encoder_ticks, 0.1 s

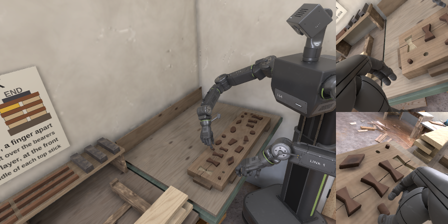R joints 48 52 -71 97 91 -45 -15, 467 -142 91, -24 19 -95, 62 78 0, 15, tips 12 20 104, 13 59 105, 5 37 62, -8 34 55, -18 33 50. L joints 35 60 -53 123 48 -55 23, 459 175 155, 4 -3 -100, -82 57 -5, 50, tips 13 -8 104, 20 -70 105, 6 -71 106, -8 -34 55, -18 -33 50. Torso joints 801. Base. Camera 884 708 837, -18 -86 -47, -96 27 -11
2599,2640,1237,3154,3078,1534,1873,15,12,20,104,13,59,105,5,37,62,-8,34,55,-18,33,50,2446,2733,1449,3446,2599,1427,2307,50,13,-8,104,20,-70,105,6,-71,106,-8,-34,55,-18,-33,50,801,0,0,2048

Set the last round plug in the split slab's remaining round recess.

2577,2650,1250,3152,3096,1567,1935,15,12,19,104,13,59,105,5,36,63,-9,34,55,-18,32,50,2446,2733,1449,3446,2599,1427,2307,50,12,-9,105,20,-70,105,6,-70,105,-8,-34,55,-18,-33,50,801,0,0,2048
